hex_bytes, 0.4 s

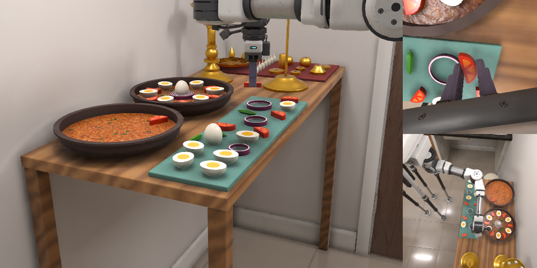R 142 339 1348, -1 100 0, 12 0 99, 21. Base. Camera 411, -1 35 94, 100 2 0

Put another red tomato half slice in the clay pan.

BDC59175D7F9801308D0C800800800
